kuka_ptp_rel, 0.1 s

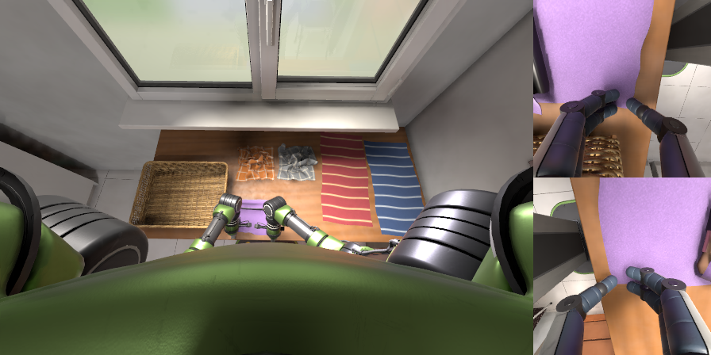R joints -45 -11 77 28 -95 42, 194 -31 17, 0 0 -100, 100 -4 0, 11, tips 0 -15 145, 12 14 146, -12 13 146. L joints -21 -18 82 10 -103 14, 210 151 17, 0 0 -100, -100 9 0, 10, tips 0 14 145, 12 -12 146, -12 -13 146. Torso joints 798. Base. Head 0 69. Camera 86 0 1027, 36 0 -93, 0 -100 0

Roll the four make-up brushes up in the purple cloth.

R: PTP_REL {A1 0.10, A2 0.06, A3 -0.06, A4 -0.05, A5 -0.05, A6 -0.08}
R: GRIP(3.2)
R: SET_thumb({thumb_x 0.0, thumb_y 1.2, thumb_z 0.0})
R: SET_index({index_x 0.0, index_y -1.1, index_z 0.0})
R: SET_middle({middle_x 0.0, middle_y -1.1, middle_z 0.0})
L: PTP_REL {A1 0.09, A2 0.14, A3 -0.11, A4 -0.05, A5 -0.05, A6 -0.07}
L: GRIP(1.8)
L: SET_thumb({thumb_x 0.0, thumb_y -1.3, thumb_z 0.0})
L: SET_index({index_x 0.0, index_y 2.0, index_z 0.0})
L: SET_middle({middle_x 0.0, middle_y 1.1, middle_z 0.0})
